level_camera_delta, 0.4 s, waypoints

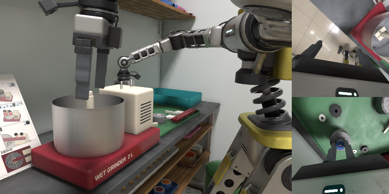R -107 263 1131, 0 100 0, 76 0 -65, 26. L -99 68 422, -10 100 0, 4 0 100, 110. Base. Camera 348, 0 20 98, 100 -3 0

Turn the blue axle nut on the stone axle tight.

R500500500500500500511 L499500500500500500500 B500500500
